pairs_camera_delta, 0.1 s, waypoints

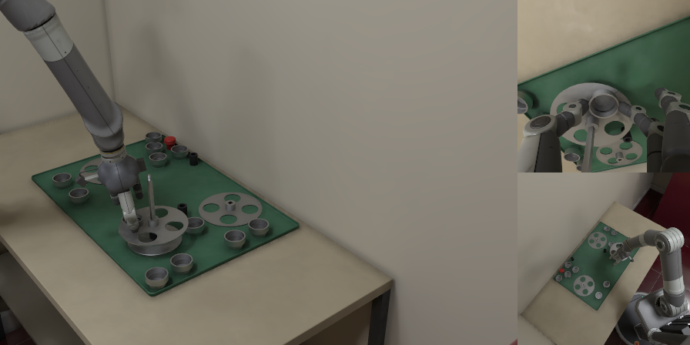R -321 108 1678, 13 83 54, -27 -50 82, 49, tips 0 -37 176, 30 95 176, 0 35 178, -30 94 176. Base. Camera 999, 0 -87 -49

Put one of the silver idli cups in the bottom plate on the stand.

position x=+0 y=-6 z=-3 rotation rx=-0.5 ry=+0.0 rz=+0.2 grip=+5 thumb thumb_x=+0 thumb_y=-4 thumb_z=+0 index index_x=+0 index_y=+0 index_z=+0 middle middle_x=+0 middle_y=+2 middle_z=+0 ring ring_x=+0 ring_y=+1 ring_z=+0 | base forward=+0 left=+0 turn_left=+0.0
